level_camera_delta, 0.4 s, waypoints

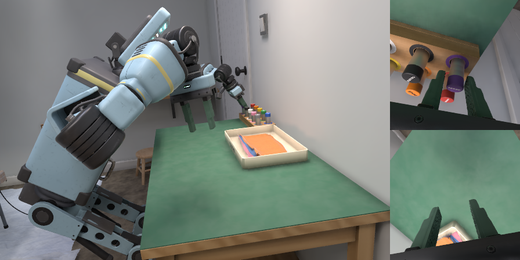R -4 192 704, 15 99 -6, -91 16 38, 45. L 220 313 1417, 48 88 8, -15 0 99, 31. Base. Camera 1178, -3 27 96, 99 11 0

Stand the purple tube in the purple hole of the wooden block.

L498497500500501501508 B500500500
